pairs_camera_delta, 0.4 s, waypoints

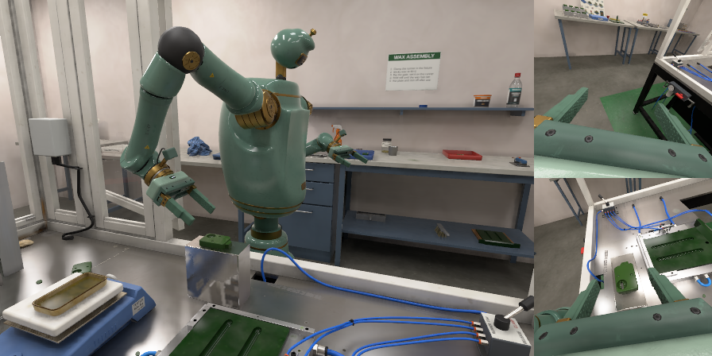R -160 84 750, 76 63 -17, -37 20 -91, 80. L 395 -69 1390, 57 50 -65, -80 16 -58, 110. Base. Camera 459, 0 -98 -22

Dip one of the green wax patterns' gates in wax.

R: position x=+29 y=+53 z=+0 rotation rx=+0.4 ry=-1.0 rz=+0.0 | L: position x=+0 y=+0 z=+0 | base forward=+0 left=+0 turn_left=+0.0
